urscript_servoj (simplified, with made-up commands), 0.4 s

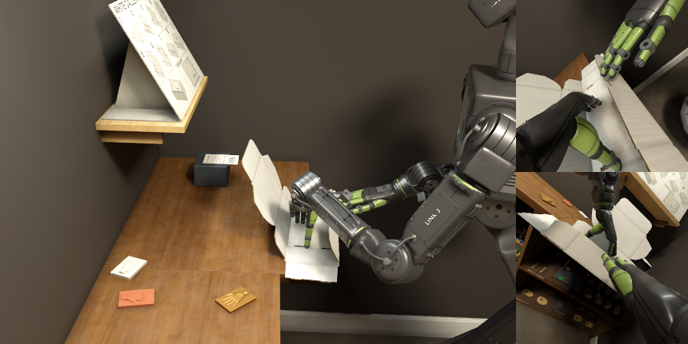R joints -27 18 -30 133 -22 -51 27, 302 -90 818, 29 7 -96, 93 22 29, 29, tips 56 104 74, 27 143 97, 5 153 101, -18 145 98, -40 123 85. L joints 27 12 -35 90 50 -76 -42, 446 4 814, 2 -3 -100, -22 97 -3, 96, tips 15 14 122, 21 -106 124, 4 -110 124, -13 -107 122, -28 -104 102. Torso joints 458. Base. Camera 205 1295 1593, 26 -87 -42, -95 -30 3
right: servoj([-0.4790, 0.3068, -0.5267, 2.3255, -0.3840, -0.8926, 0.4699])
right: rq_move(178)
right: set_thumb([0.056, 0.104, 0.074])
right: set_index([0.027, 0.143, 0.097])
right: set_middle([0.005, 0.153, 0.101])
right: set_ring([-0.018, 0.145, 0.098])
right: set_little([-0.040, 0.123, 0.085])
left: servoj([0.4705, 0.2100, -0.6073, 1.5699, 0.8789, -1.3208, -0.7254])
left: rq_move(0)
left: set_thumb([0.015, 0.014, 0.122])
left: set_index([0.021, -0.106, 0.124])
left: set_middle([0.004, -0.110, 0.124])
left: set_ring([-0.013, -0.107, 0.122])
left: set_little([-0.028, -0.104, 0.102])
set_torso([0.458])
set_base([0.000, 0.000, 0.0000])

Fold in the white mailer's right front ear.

right: servoj([-0.2091, 0.3461, -0.4031, 2.3194, -0.0978, -1.1826, 0.4135])
right: rq_move(177)
right: set_thumb([0.056, 0.104, 0.075])
right: set_index([0.027, 0.143, 0.098])
right: set_middle([0.004, 0.154, 0.102])
right: set_ring([-0.018, 0.146, 0.097])
left: servoj([0.4662, 0.2094, -0.6161, 1.5482, 0.8731, -1.3246, -0.7299])
left: rq_move(17)
left: set_thumb([0.018, 0.004, 0.125])
left: set_middle([0.006, -0.093, 0.127])
set_torso([0.457])
set_base([0.000, 0.000, -0.0003])
